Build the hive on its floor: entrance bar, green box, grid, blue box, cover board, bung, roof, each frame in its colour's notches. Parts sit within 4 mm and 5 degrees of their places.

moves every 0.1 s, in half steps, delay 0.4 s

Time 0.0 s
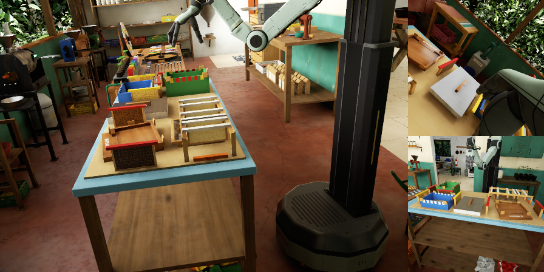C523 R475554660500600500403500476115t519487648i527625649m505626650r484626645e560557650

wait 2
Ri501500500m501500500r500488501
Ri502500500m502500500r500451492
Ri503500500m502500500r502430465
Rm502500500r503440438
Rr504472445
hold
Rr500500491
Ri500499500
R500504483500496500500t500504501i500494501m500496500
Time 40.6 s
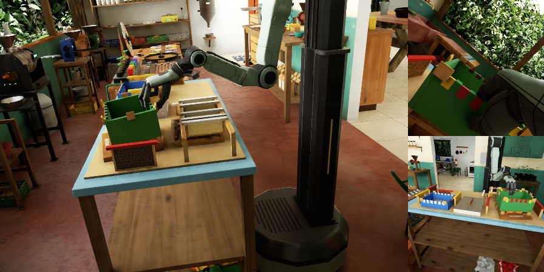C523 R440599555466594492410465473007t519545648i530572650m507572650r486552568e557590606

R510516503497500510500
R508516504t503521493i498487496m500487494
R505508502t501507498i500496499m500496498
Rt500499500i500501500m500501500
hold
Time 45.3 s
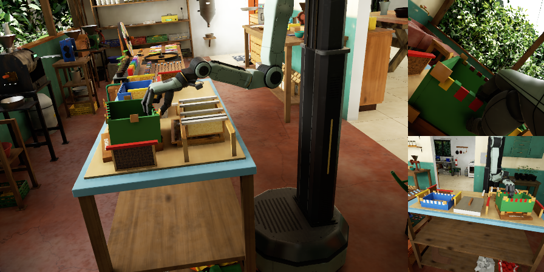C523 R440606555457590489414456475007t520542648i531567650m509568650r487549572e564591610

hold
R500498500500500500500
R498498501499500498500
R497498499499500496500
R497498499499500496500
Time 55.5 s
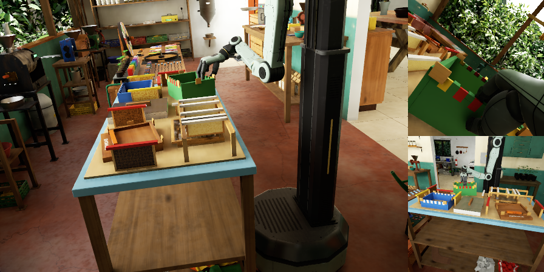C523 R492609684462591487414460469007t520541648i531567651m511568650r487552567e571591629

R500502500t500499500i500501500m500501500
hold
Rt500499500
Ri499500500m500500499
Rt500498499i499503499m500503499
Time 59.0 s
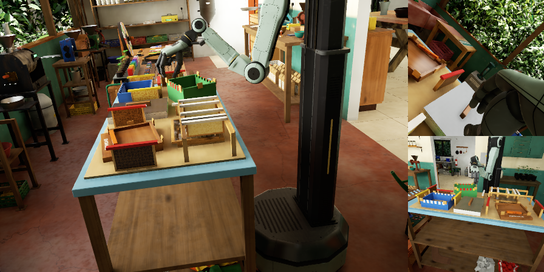C523 R449586637476597497409476466031t520531648i531581650m508582650r487548579e553589627

R442518408504500494500
R444518408502500495500
R444518408503502497500
R445518405505502496500
R449520404504500494500
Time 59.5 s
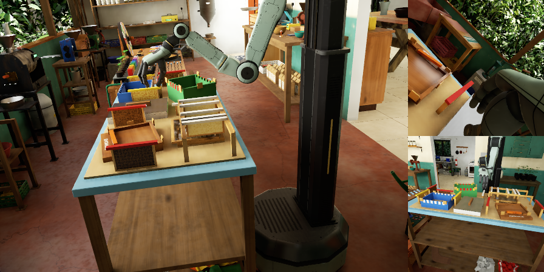C523 R434589615481598501407483467031t520531648i531581650m508582650r487548579e542586620

R452526405502500495500
R452534407503500497500
R457538407503502497500
R459538407502502495500
R460538404504500494500
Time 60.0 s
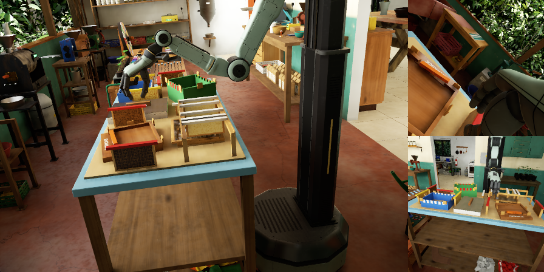C523 R418595587488599505406490467032t520531648i531581650m508582650r487548579e529580610

R461538406505500496500
R464538409503500497500
R470536415501500497500
R477528434501502497500
R485520454
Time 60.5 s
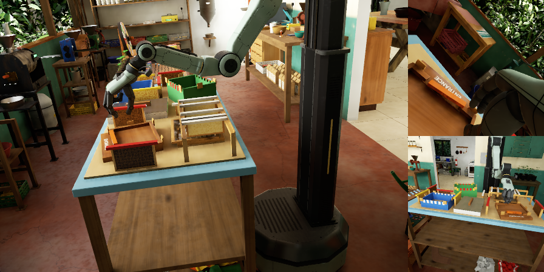C523 R406604561494599508405497468032t520531648i531581650m508582650r487548579e517571598

R492510479500500500500
hold
R501502502
hold
hold
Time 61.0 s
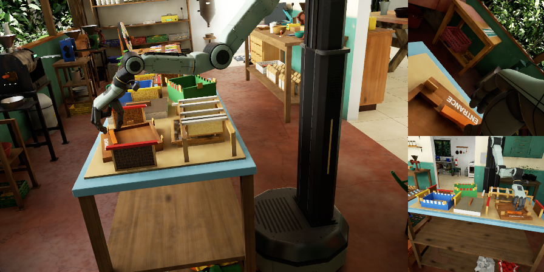C523 R400611544497599510405500469032t520531648i531581650m508582650r487548579e508560586

hold
R500502500
R498502501
hold
hold
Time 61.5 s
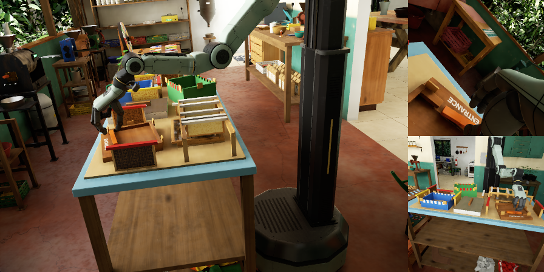C523 R400612543496599510405500469032t520531648i531581650m508582650r487548579e508559586

hold
R501516502504498500500
R500532506506496500500
R498538507
R496532508
R500518504501500502500
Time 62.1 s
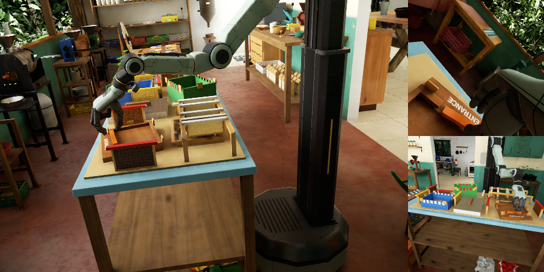C523 R399612543497599510405500469032t520531648i531581650m508582650r487548579e508559586

hold
hold
Rt500501500i500499500m500498500
Rt500504500i500496500m500495500
hold
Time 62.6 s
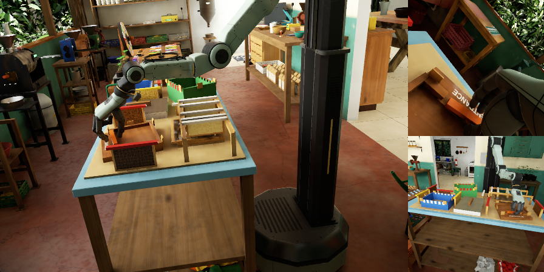C523 R399620545497599513405501467032t520531648i531581650m508582650r487548579e507559586

R500500500t500504500i500496500m500495500
Rt500503500i500496500m500495500
Ri500496500m500495500
Rt499503500i500495500m500495500
Rt499503500i500495500m500495500
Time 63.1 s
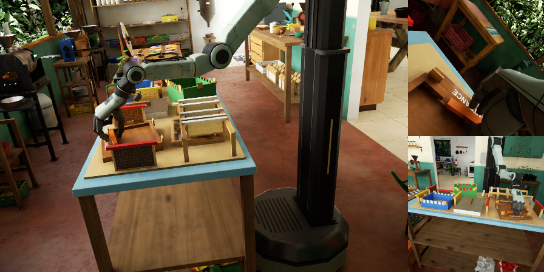C523 R399620545496599513405500467025t520534648i531578650m508578650r487548579e508559586

Rt500503500i500495500m500495500
Rt500499500i500495500m500500499
Ri500495500m500501499
Rt500503499i500499499m500497499
Rt501508498i499499499m500495499r500501499
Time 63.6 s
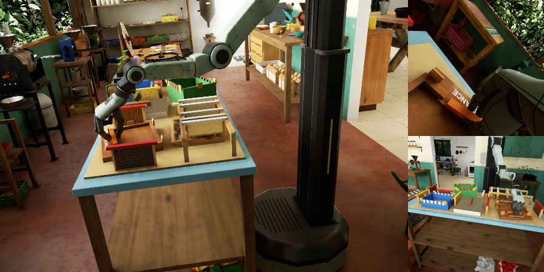C523 R399620545496599513405500467015t519537648i531572650m508571650r487548579e508559586

Rt501512497i499498498m500494498r500500496
Rt501512497i499496498
Rt501510498r500500496
Rm499495498r500500497
Rr500500497
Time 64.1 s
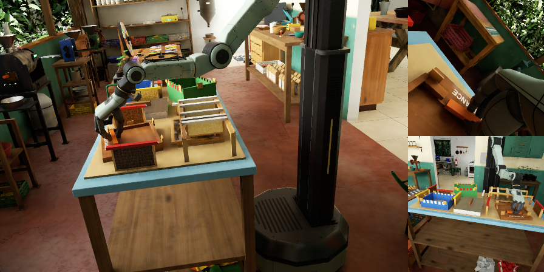C523 R399620545496599513405500467013t519536648i531568650m508569650r487548579e508559586

Rr500501497
R500498500r500501497
R500490500497500499500
R499484498t500510497r500501497
R499486498496502500500
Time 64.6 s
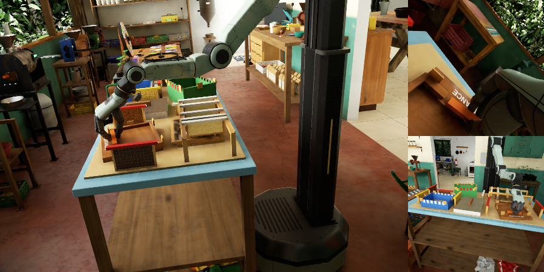C523 R399620545496599513405500467011t520538648i530569649m508569650r487548573e508559586

R499492496493502498500
R499496496492502496500i499496499r500502499
R499496496490502497500
R499496496490502497500
R499496498492502496500
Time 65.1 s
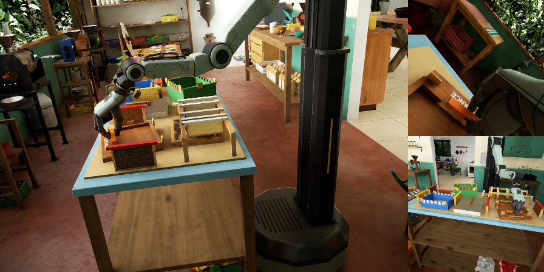C523 R399617544496599511405500468011t520538648i530569649m508569650r487550569e507559586

R499496498493502498500
R499498498493502498500
hold
hold
hold
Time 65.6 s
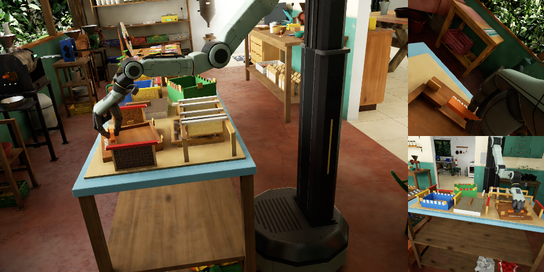C523 R399616543499600503405500469011t520538648i530569650m508569650r487552568e506559587

R499502498500496500500
R499506498500492500500
R498512501500492500500
R500516500498494501500
R500518500t499509498m500494498
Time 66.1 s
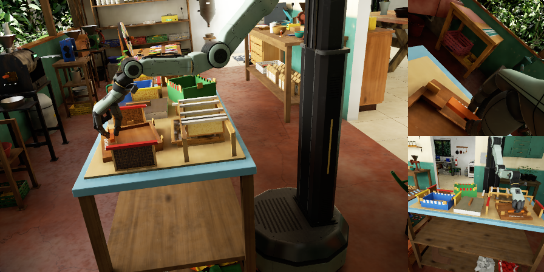C523 R399616543500600500405500470011t520538648i530569650m508569650r487552568e506559588

R503518501
R505512502
R508504504t499507498i500497499m500496498
R507504502t500502499i500499499m500499499
Rt500499500i500501500m500501500
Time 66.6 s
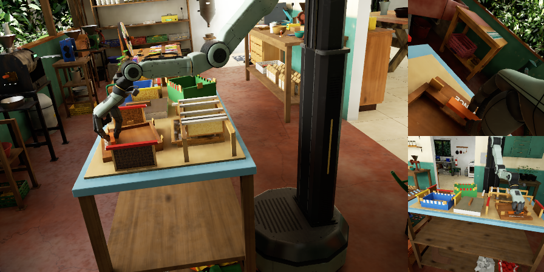C523 R399620542500600499406500465011t520538648i530569650m508569650r487552568e506558588

hold
Rt500499500i500501500m500501500
Rt500499500i500501500m500501500
Rt500497500i500503500m500503500
Rt500495500i500507500m500508500r500499503
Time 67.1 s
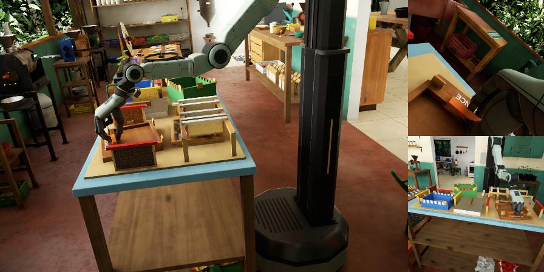C523 R400621543500600499406499465013t519537648i530570649m508570650r487552568e507559589

Rt500496500r500499506
Rt500499500r500499506
Rr500499506
Ri500501500r500498505
Rr500498505
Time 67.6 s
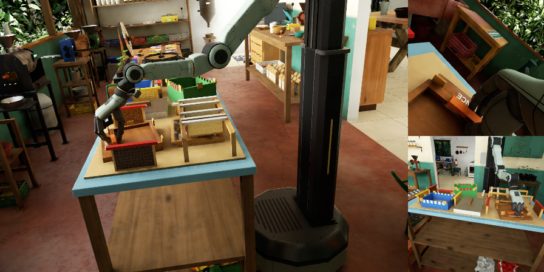C523 R400621543500600499406500465023t519533648i530575650m508576650r487551569e507560589

hold
hold
R505500502
R510500505
R512500504
